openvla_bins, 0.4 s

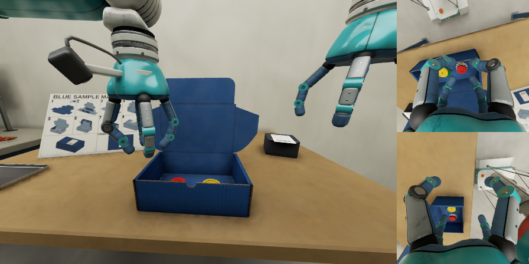R 233 -28 211, -2 96 29, -76 17 -63, 101, tips 0 -57 123, 57 0 123, 0 57 123, -56 0 123. L -89 21 226, -1 96 27, -88 12 -46, 40, tips 0 25 123, 26 0 123, 0 -29 123, -26 0 123. Base. Head 0 14. Camera 245, 0 -97 -25

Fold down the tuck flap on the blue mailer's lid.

96 104 141 141 127 134 154 128 134 128 118 128 128 128 118 128 139 128 128 122 133 141 131 172 142 65 128 129 128 129 128 129 128 132 128 127 128 129 128 128 128 128 128
